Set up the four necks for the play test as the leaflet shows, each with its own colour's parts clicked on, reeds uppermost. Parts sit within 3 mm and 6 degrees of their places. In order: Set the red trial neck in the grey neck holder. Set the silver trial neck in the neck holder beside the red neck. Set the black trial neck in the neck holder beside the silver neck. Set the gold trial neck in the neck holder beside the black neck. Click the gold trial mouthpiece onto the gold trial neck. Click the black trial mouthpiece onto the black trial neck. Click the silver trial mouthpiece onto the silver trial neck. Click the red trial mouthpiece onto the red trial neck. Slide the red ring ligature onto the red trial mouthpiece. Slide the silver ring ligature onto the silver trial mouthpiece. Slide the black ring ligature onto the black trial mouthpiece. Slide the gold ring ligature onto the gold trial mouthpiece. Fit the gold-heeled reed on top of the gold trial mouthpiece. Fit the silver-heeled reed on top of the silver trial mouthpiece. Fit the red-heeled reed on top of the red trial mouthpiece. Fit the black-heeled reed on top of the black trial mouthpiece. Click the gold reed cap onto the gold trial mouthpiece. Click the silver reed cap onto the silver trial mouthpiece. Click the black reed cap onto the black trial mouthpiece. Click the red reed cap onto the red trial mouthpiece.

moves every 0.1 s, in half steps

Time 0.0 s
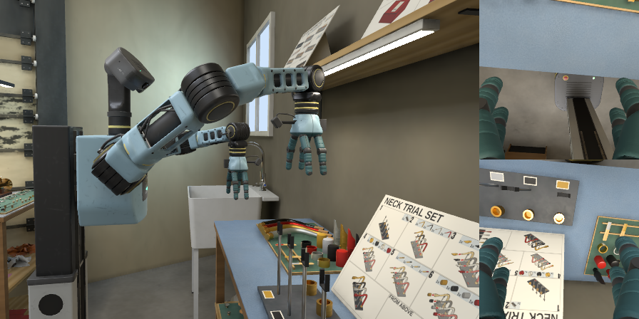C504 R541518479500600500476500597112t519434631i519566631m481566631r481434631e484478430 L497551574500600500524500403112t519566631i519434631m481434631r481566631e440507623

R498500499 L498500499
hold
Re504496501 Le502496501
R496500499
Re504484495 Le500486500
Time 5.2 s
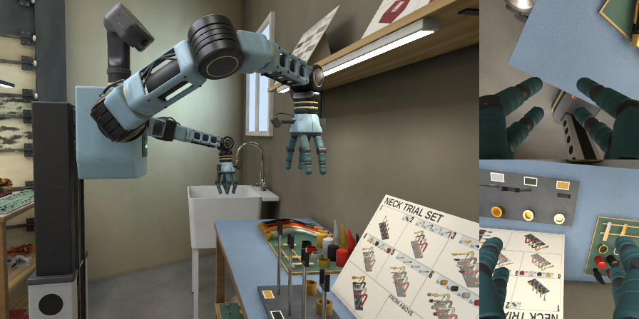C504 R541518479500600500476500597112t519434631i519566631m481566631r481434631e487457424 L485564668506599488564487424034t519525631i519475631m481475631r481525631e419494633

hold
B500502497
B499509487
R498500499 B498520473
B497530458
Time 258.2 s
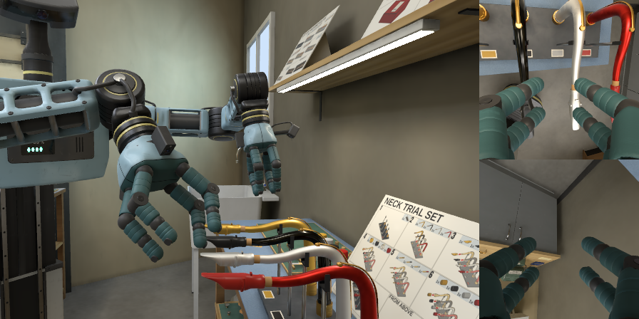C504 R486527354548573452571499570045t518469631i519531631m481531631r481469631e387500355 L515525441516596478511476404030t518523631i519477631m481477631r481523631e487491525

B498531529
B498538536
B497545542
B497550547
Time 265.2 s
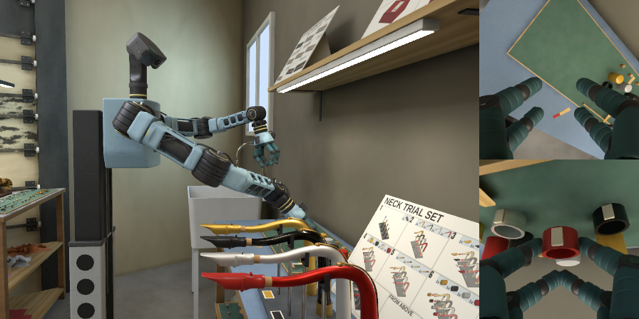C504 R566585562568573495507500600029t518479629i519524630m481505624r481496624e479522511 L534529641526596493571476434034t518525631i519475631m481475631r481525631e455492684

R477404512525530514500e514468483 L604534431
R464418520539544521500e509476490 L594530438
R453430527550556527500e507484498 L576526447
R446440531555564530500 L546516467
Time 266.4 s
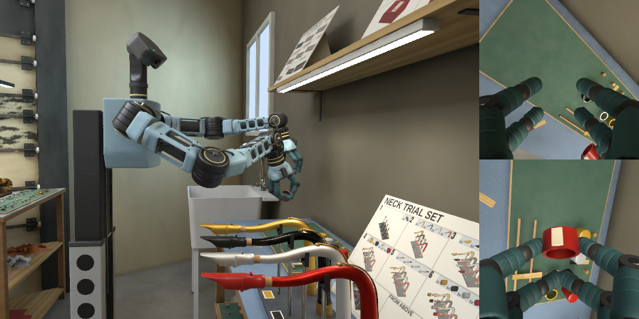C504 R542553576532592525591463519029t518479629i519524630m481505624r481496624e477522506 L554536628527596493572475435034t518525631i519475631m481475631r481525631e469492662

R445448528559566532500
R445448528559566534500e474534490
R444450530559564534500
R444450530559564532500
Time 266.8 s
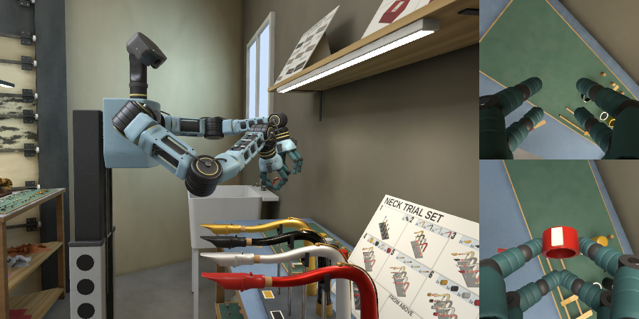C504 R533544582529585544594483472029t518479629i519524630m481505624r481496624e473528503 L554536628527596493572475435034t518525631i519475631m481475631r481525631e469492662

R444452530557564531500
R449456528552558527500
R457462522545548525500
R472474514529530516500
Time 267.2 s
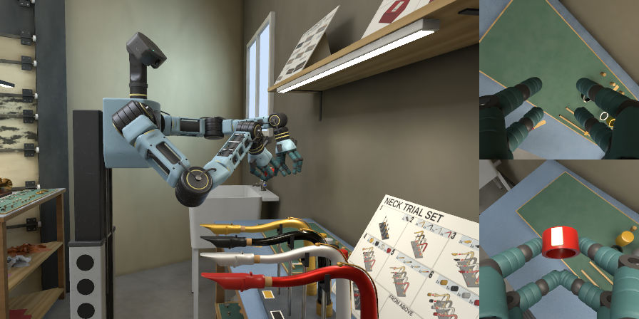C504 R524536587534573559579512440029t518479629i519524630m481505624r481496624e466536504 L554536628527596493572475435034t518525631i519475631m481475631r481525631e469492662

hold
hold
hold
R498500499500500500500t500539477i500444449m500465467
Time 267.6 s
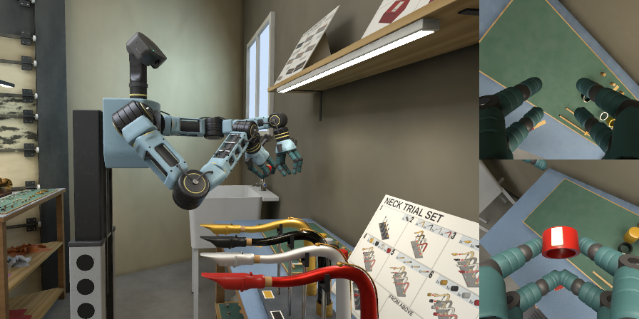C504 R523534588535571561574519436029t518479629i519524630m481505624r481496624e464538504 L554536628527596493572475435034t518525631i519475631m481475631r481525631e469492662

hold
B500496496
B500488489
B501479480
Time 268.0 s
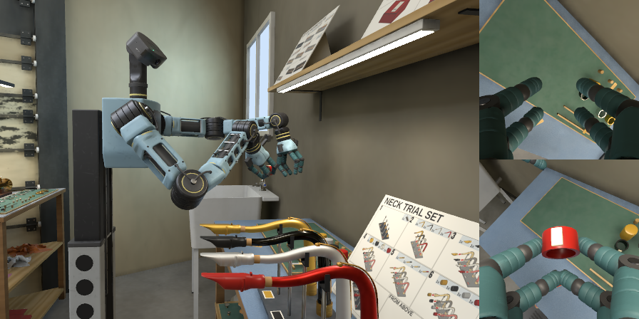C504 R523534584536571560573519434029t518479629i519524630m481505624r481496624e464538501 L555536623527596492570475434034t518525631i519475631m481475631r481525631e470492659

B501471472
B500463464
B500456457
B500449451
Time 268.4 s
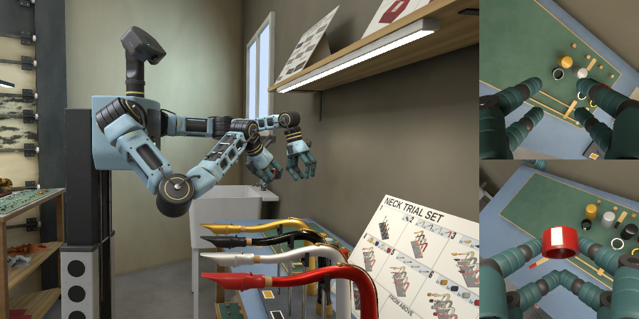C504 R526534551543571556565519426029t518479629i519524630m481505624r481496624e457538480 L561536587526596490562475426034t518525631i519475631m481475631r481525631e480492636

B499444446
B499440441
R495498496 B499436438
B499433435
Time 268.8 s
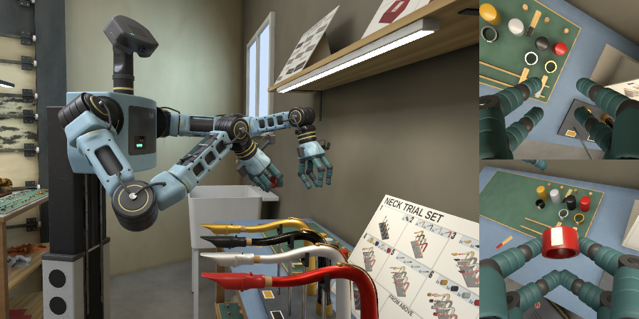C504 R521534503552571548551519416029t518479629i519524630m481505624r481496624e442538446 L562536532523596485549475416034t518525631i519475631m481475631r481525631e491492596

B498432434
B498432433
B498433435
B499435437
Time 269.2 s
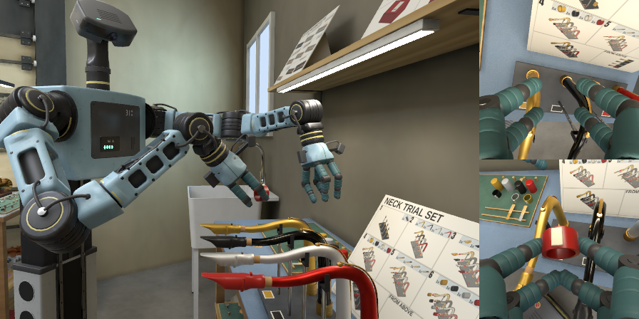C504 R508534457559571538536519409029t518479629i519524630m481505624r481496624e417538410 L554536478521596482533476409034t518525631i519475631m481475631r481525631e494492548

B499438440
Ri500444448 B499442443
B499447448
B500453454
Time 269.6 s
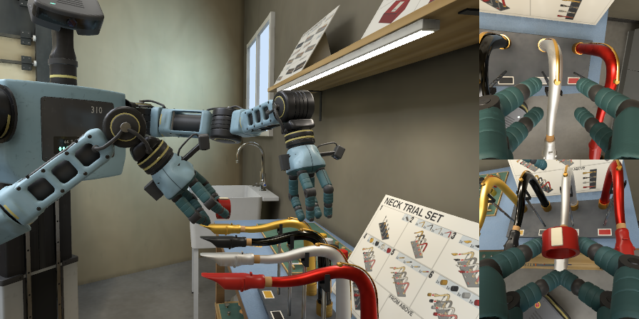C504 R486534410565571527519519404029t518479629i519524630m481505624r481496624e391538384 L534536422517596478516476404034t518525631i519475631m481475631r481525631e490492507

B501460461
B501468469
B500476476
B500484484
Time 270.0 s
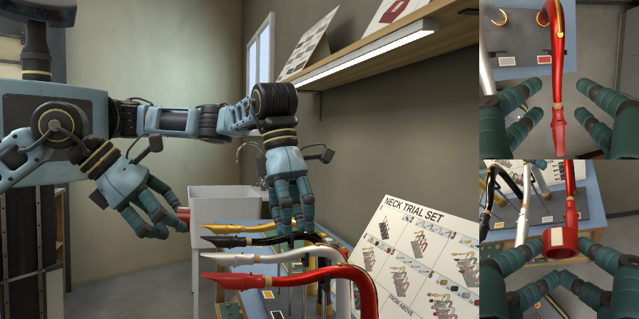C504 R472534390567571521510519402029t518479629i519524630m481505624r481496624e374538371 L522536398515596477508476403034t518525631i519475631m481475631r481525631e484492483

hold
hold
hold
hold
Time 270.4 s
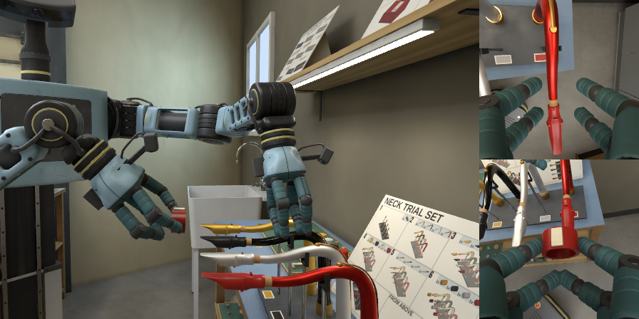C504 R472534390567571520510519402029t518479629i519524630m481505624r481496624e372538369 L522536397515596477507475403034t518525631i519475631m481475631r481525631e483492481

hold
hold
hold
hold
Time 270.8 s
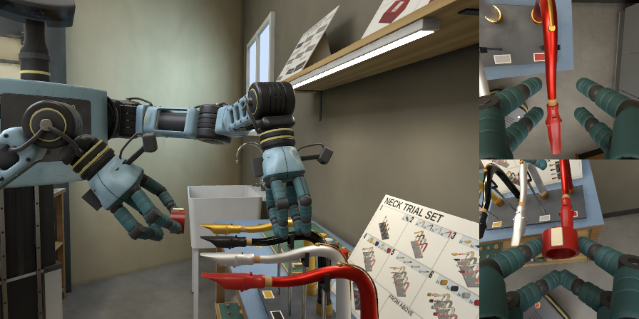C504 R472534389567571520510519402029t518479629i519524630m481505624r481496624e372538369 L521536397515596477507475403034t518525631i519475631m481475631r481525631e483492480

hold
R503526505498500499500t500539478i500445447 L501532504t500497500i500503500m500503500r500497500
R507554504496502499500 L501562503t500490498i500515496m500515496r500485496
R509584505 L502586501t500497500i500503500m500503500r500497500
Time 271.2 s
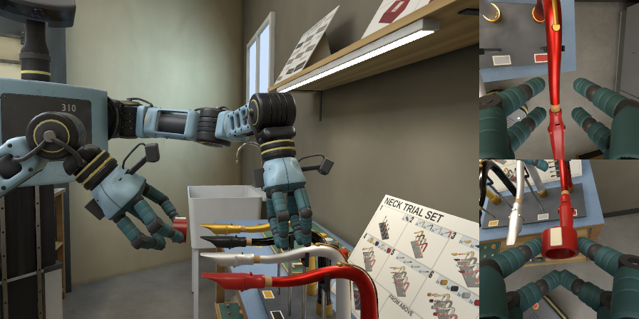C504 R473540390568571519509518402029t518478629i519523630m481505624r481496624e370539370 L522542397515596477507475403022t518520630i519481630m481481630r481519630e483494481

R511598506494504498500 L503586497500498500500t500486495i500521492m500521492r500479492
R510596507 L504574495t500503501i500495502m500495502r500505502
R510584507494504498500 L504556493
R504554506 L501532496r500511503
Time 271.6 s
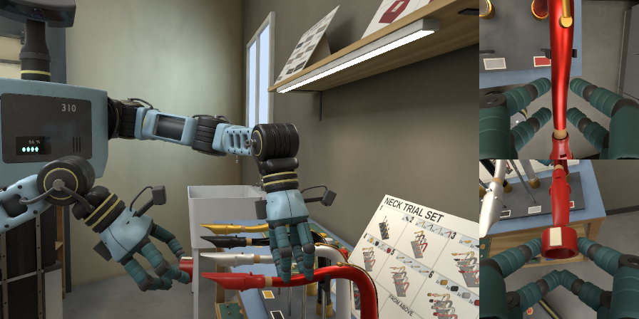C504 R475556391568571516507515401029t518478629i519523630m481505624r481496624e366543374 L523555396515596477508476403022t518520631i519482630m481482630r481518631e482499478

hold
L499502502m500498500
Li500499500r500501500
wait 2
L496496501
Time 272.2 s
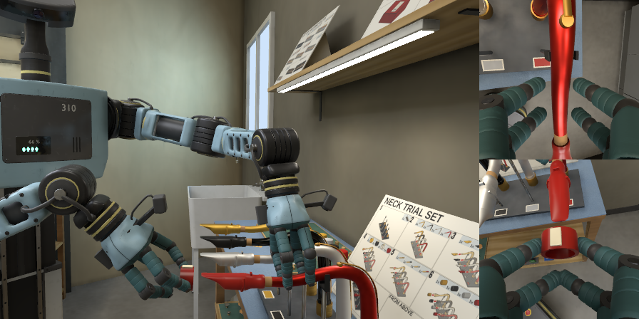C504 R475558391569571515507515401029t518478629i519523630m481505624r481496624e365544375 L523556396515596477508475403027t518522631i519478631m481478631r481522631e481500478

L496494501499500497500t500495500i500506500m500505500r500496500
hold
Lt500495500r500496500
L497498501t500495500i500506500m500505500r500496500
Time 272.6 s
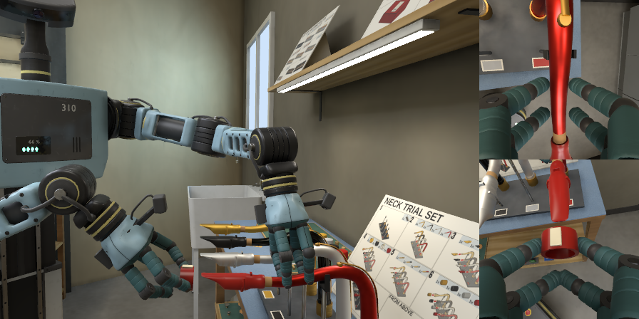C504 R475557391569571515507515401029t518478629i519523630m481505624r481496624e365544375 L523555395516596476508475403018t518517631i519483631m481482631r481519631e481500478

Lt500495500i500506500m500505500r500496500
Lt501500500i500501500m500505500r500496500
Lm500500499r500496500
Lt500492497i500512495m500509496r500492497
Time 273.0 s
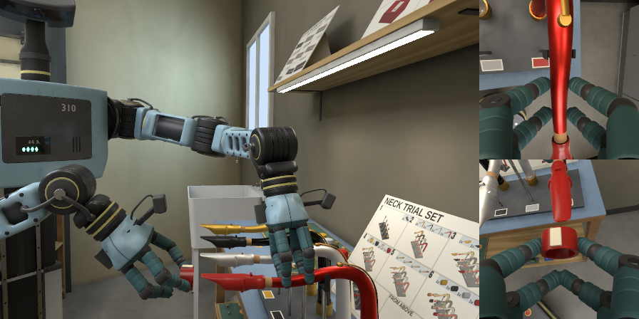C504 R475557391569571515507515401029t518478629i519523630m481505624r481496624e365544375 L523555395516596476508475403017t519517632i519484632m481485631r481516631e481500478

Lt500478490i500531484m500528485r500473486
Lt500468482i500544468m500542470r500460471
Lt500466478i500547461m500544464r500457465
Li500546462
Lr500458466
Lt500468480r500458467
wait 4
L497498503
hold
hold
R516498501502498501500 L495498503
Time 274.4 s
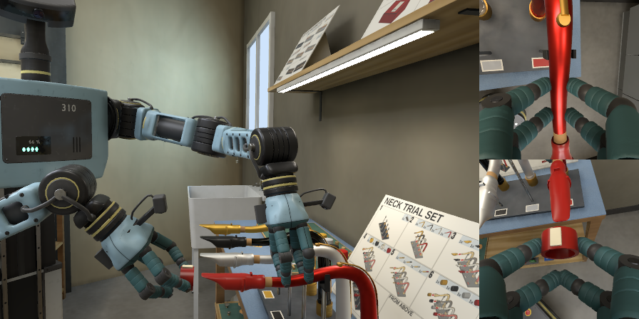C504 R475557391569571515507515401029t518478629i519523630m481505624r481496624e365544375 L523556395516596476508475404011t519514630i519486631m481487630r481513630e481500478

R534500500504496501500
R550502501t501540478i499446447
R553502505
R552502508
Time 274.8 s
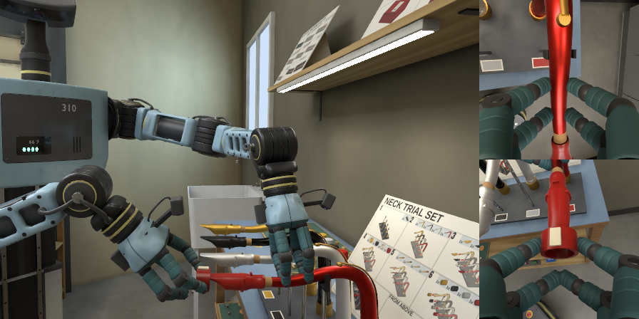C504 R483558391568571518509516402029t519478630i519523630m481505624r481496624e372543376 L523556395516596476507475404011t519514630i519486631m481487630r481513630e481500478

R548504507 L495498503
R546504506t500541476i499447448 L493498502
R542502507
R532500506 L491498501
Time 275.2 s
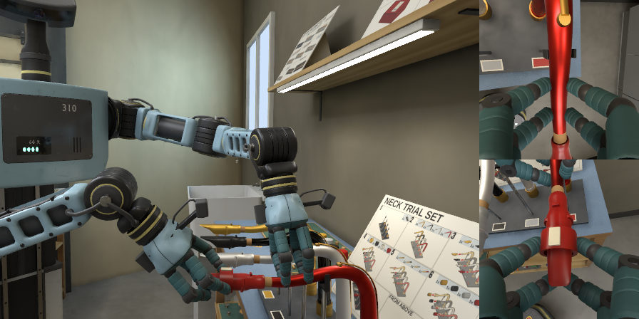C504 R491559392568571518509517402029t520477630i519522629m481505624r481496624e380540379 L523556395516596476507475404011t519514630i519486631m481487630r481513630e482500479

R520498504 L489498503
R511500504 L487498502
R512498502 L485498500
R516498503 L484498499
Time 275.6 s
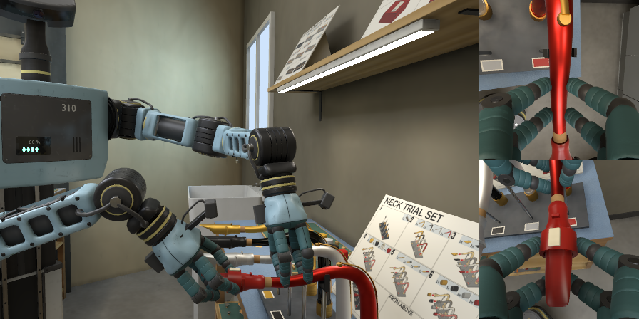C504 R494559392568571518509516402029t519477630i519522629m481505624r481496624e382540380 L523556395516596476507475404011t519514630i519486631m481487630r481513630e482500479

R518498504 L483498501
Rt500542473i500446454
R515498505 L481500500501502503500
hold
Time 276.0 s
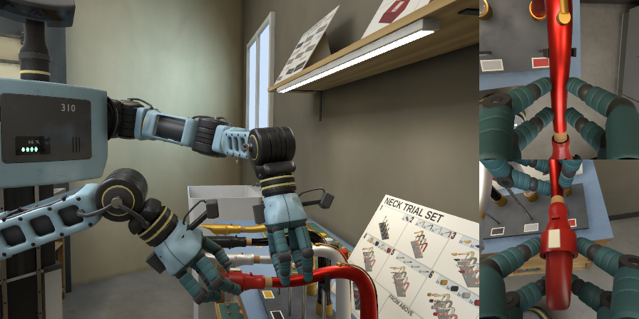C504 R495559392568571518509516402028t519478629i519522629m481505624r481496624e383539380 L523555395517596476508475404011t519513630i519486631m481488630r481513630e482500479

hold
Lt500477486i500536471m500533474r500465473
Lt500483490i500529478m500524483r500470479
Lt500504505i500497504m500493507r500507504
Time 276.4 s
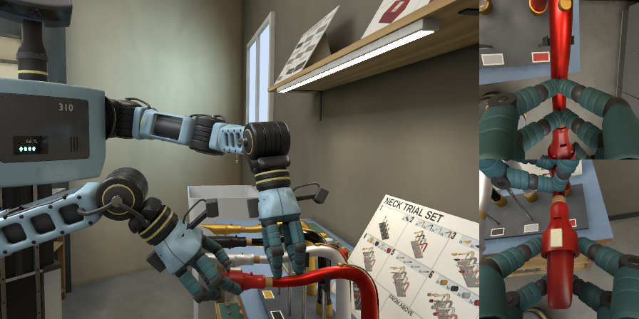C504 R495559392568571517508516402029t519479629i519524630m481505624r481496624e384539380 L520553395516596476507475404000t519505626i519495627m481498625r481507628e482500479

hold
Ri500445452 Li500498503m500493506
Lt499504501i500496501m500493506
L505518497i500496500m500494506
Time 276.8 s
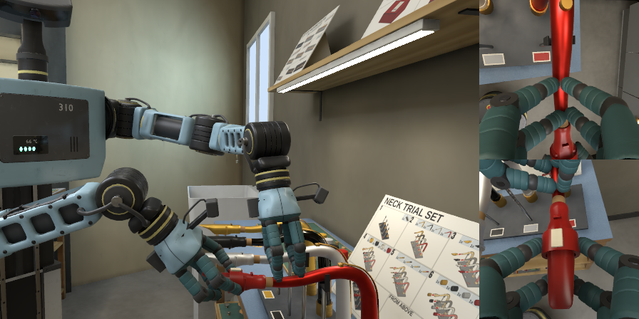C504 R495559392568571517508516402029t519479629i519524630m481505624r481496624e384539380 L520553396515596476507475403000t519509631i519493631m481500625r481514632e482500479

hold
Lm500494506r500500499
hold
Lt500504500i500496500m500486506r500500499
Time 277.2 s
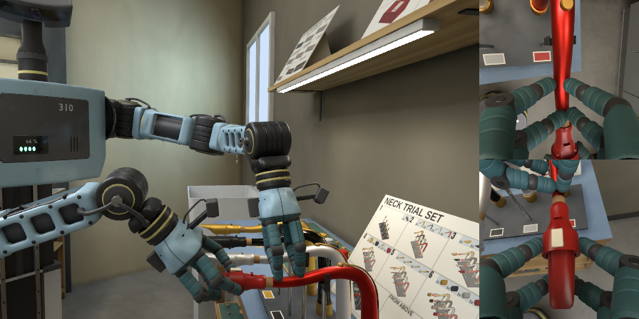C504 R495559392568571517508516402029t519479629i519524630m481505624r481496624e384539380 L520553396515596476507475403007t518512631i519489631m481502626r481515631e482500479

R506500506 L503512497t500511500i500488500m500470506r500508500
R497500503t500535480i500448462m500468473r500531473 L500506500m500465506
R495500503t500516494i500473490m500485491r500515491 L499498504500500500500m500462505r500507500
R491502501t500499500i500501500m500501500r500499500 L495482509500500500500m500488501
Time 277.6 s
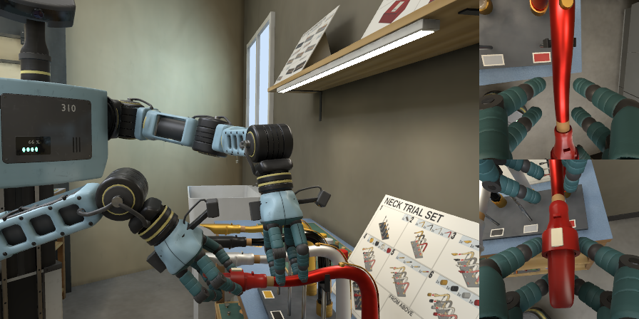C504 R495559392568571517508516402030t519479629i519525630m481506625r481496624e383539380 L520554396515596477507475403028t518522631i519478631m481469631r481522631e482500479

Rt500498500i500503500m500503500r500497500 L489476509m500502500
R492500504t500496500i500505500m500504500r500496500 L491478510m500509500
R475498500t500492501i500507500m500515503r500484504 L493464508
R451496495t499490502i500508500m500518505r500481505e462510481 L493442510
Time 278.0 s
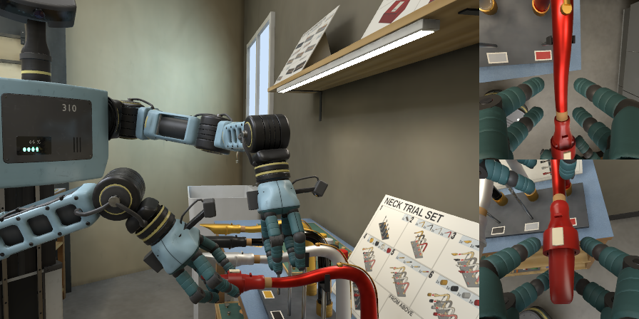C504 R493559392568571518509516402042t519472629i519530631m481514626r481487626e382540379 L520549397515596477507475403029t518523631i519477631m481475631r481523631e483498481

R421494491t499495501i500503500m500518505r500481505e435516473 L488420524
R401490489t500499501i500499500m500512503r500487503 L483408545
R400476485494496500500m500507502r500492502 L477416577m500501500
R410460479485490501500m500504501r500495501 L471432608
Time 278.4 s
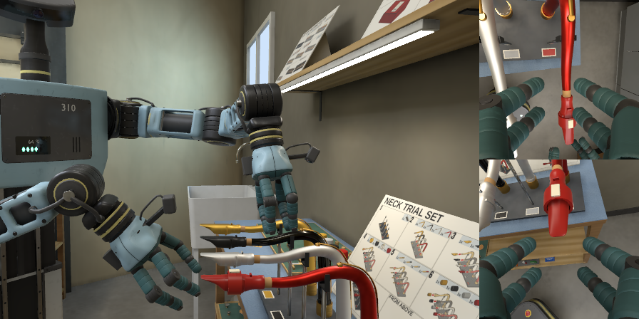C504 R477556389568571517509514401046t519469631i519532631m481529631r481472630e369543375 L517534405515596476507475403029t518523631i519477631m481476631r481523631e486493489

R424446467466476500500r500497501 L468448633
R433438453448462500500 L467456643
R440438439432450501500m500501500 L468462633
R445442430423444503500 L470468614
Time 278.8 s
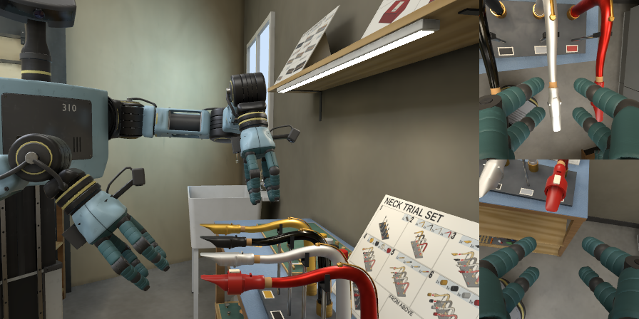C504 R466547381565575509531484406045t519469631i519531631m481530631r481469631e361537365 L512527428516596476507474404029t518523631i519477631m481477631r481523631e488492512

R452448426421442504500 L477480577
R459452426420440506500 L487490540
R469456427421440510500
R477458427420440512500
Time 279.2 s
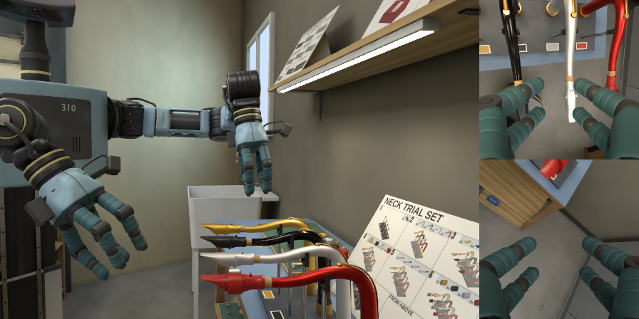C504 R459539370562578497558451434045t519469631i519531631m481530631r481469631e357527355 L509525436515596476507475403029t518523631i519477631m481477631r481523631e487491521

R485460428421442517500
R491462430422442519500
R499464430423442524500
R507466433424442526500
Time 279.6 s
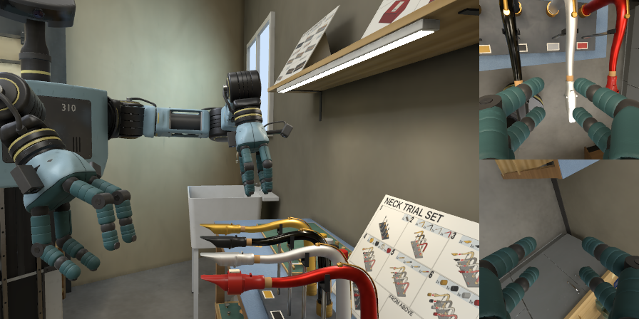C504 R458532355557579479580440493045t519469631i519531631m481531631r481469631e357517350 L509525436515596477507475403029t518523631i519477631m481477631r481523631e487491521

R516470432425444531500
R522472431426444533500
R534478433427444537500
R546482437428446540500
